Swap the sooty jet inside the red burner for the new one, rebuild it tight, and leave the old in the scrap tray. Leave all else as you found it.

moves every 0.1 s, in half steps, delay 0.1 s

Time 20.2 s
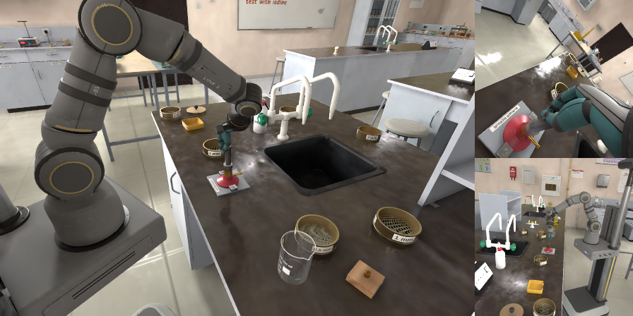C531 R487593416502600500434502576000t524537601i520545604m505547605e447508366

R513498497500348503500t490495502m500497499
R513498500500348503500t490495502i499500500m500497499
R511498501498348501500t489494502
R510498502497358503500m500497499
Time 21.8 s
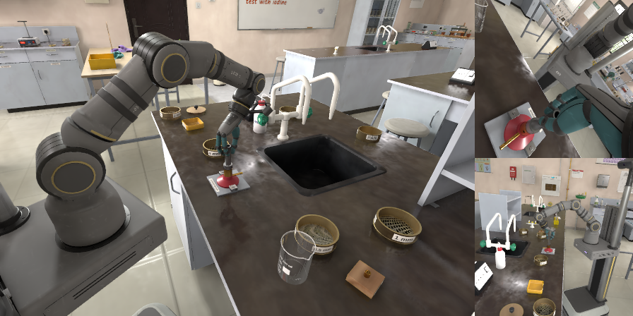C531 R489593415500600500428500431010t518527605i520549606m506551607e458522379

R500500503500512500500t495495499i500507499m500505498
R500500503500526500500t496493499i501510499m500508498
R498498501498542501500t498494500i500510500m499508499
R500498500498564501500t499496500i500506500
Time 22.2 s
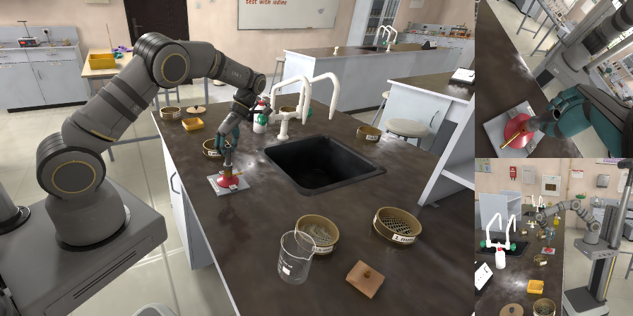C531 R489593416501600500423501436023t513521604i521556605m506557605e458522379

R500498500500586500500m500502500
R500500500500610500500
R500498500501630502500
R501498502501644502500
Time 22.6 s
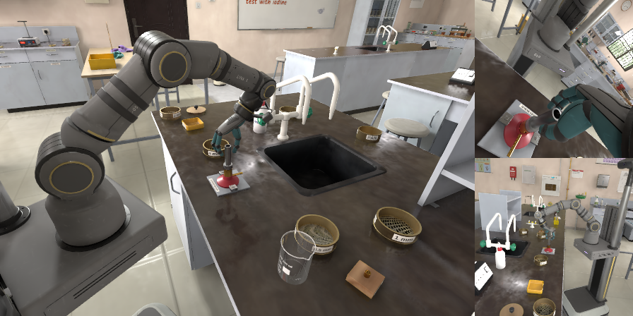C531 R489593416501600500402501479029t513519604i520560605m505560605e459521375

R503498500501650502500
R503498500501652502500
R503498500501652502500
R503498500500652500500
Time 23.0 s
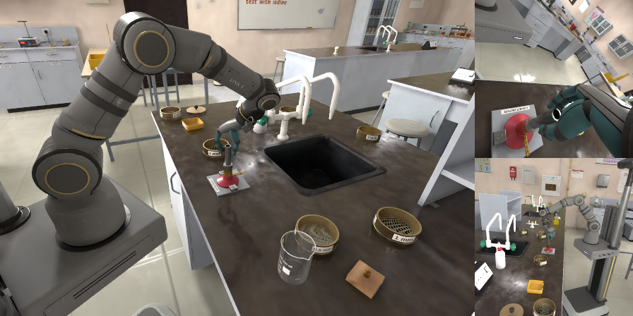C531 R489593416501600500418501557029t513519604i520560605m506560605e455513366

R503498500500652500500
R503500497500652500500
R503500497500648500500
R503500495500636500500
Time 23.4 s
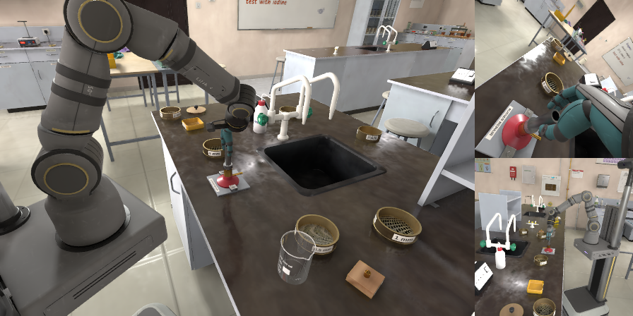C531 R489593416500600499487501599029t513518604i520560605m506560605e441503359

R502500496500624500500
R502500496500608500500
R503500500502584499500
R504498502502564499500
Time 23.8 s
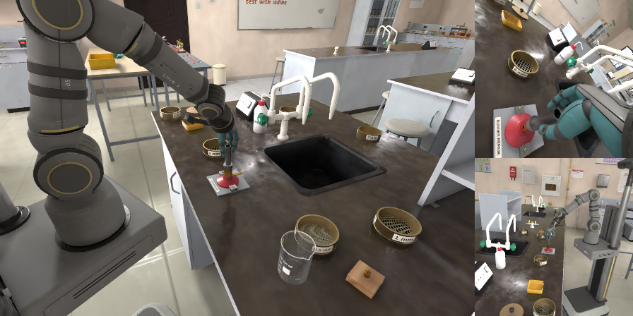C531 R489593415499600498551502586029t513518604i520560605m506560605e429499355

R504498502502550499500
R501498502502546499500
R501498502500544500500
R501498502500544500500
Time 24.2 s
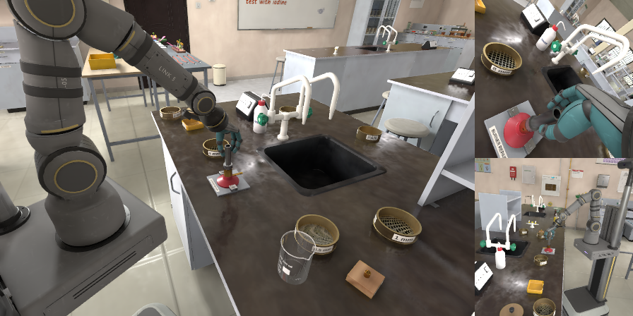C531 R489593415499600499574501568029t513518604i520560605m506560605e425499355

R504498502500548500500
R504500499502562499500
R506498500500576497500
R507496499500588497500
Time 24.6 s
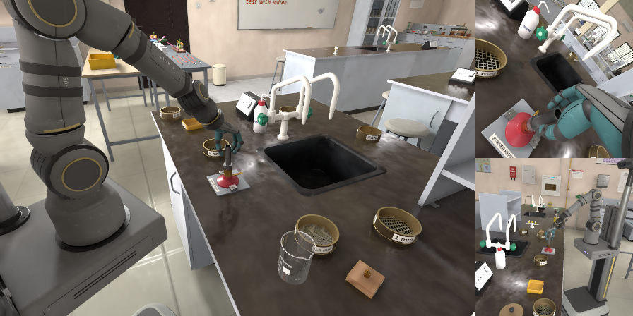C531 R488593415498600499589502545029t513518604i520560605m506560605e425499356

R507496499500608497500
R504498499500628497500
R502498499500642497500
R500500500499650498500
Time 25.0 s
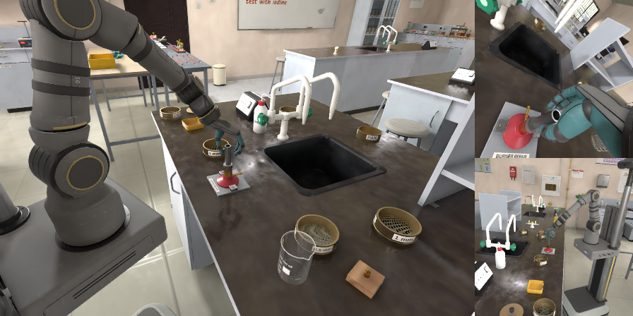C531 R489593415499600500599501487029t513518604i520560605m506560605e427500362

R499500498499650498500
R496500498497652500500
R496500498497652500500
R496500498497650500500
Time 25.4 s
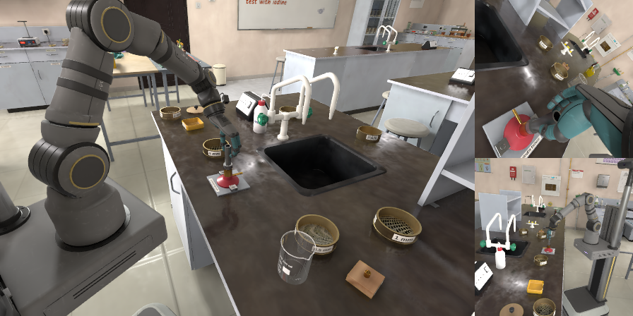C531 R489593415500600501557501418029t513518604i520560605m506560605e434506376

R497500500498650501500
R498500501498648501500
R500498500498634501500
R500498500498614501500
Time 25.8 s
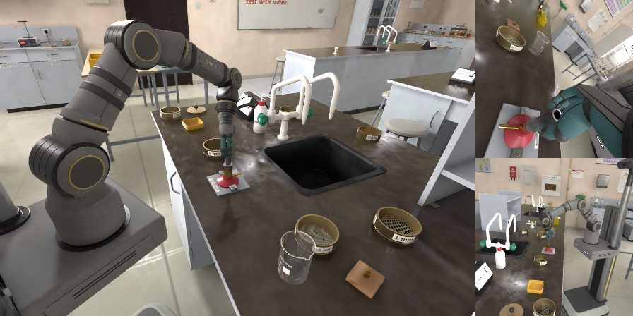C531 R489593415500600501478501402029t513518604i520560605m506560605e442516386

R500500500498600501500e526528512
R500500500500578500500e504522520
R500498500500548500500
R501498502
